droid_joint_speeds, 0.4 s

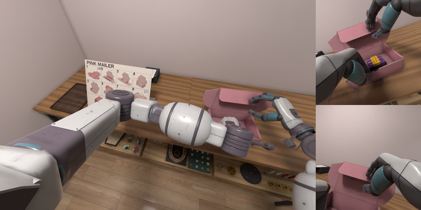R joints 13 28 16 120 67 -41 -10, 651 -329 188, 59 47 -66, 73 3 68, 30, tips 22 31 153, 30 83 155, 6 81 151. L joints 78 10 -91 113 16 -92 107, 536 -249 70, 11 -26 -96, -99 -6 -10, 0, tips 22 -52 152, 25 -68 155, 9 -55 78. Torso joints 517. Base. Head 14 49. Camera 163 20 637, 64 16 -75, 25 -97 0

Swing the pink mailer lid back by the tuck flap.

[0.23, 0.16, 0.01, 0.21, -0.37, -0.59, 0.68, 0.74, 0.000, 0.000, 0.000, 0.000, 0.000, 0.000, -0.002, 0.003, 0.007, 0.00, 0.00, 0.00, 0.00, 0.00, 0.00, 0.00, 1.00, 0.000, 0.000, 0.000, 0.000, 0.000, 0.000, 0.000, 0.000, 0.000, -0.002, 0.000, 0.000, 0.000, 0.00, 0.00]
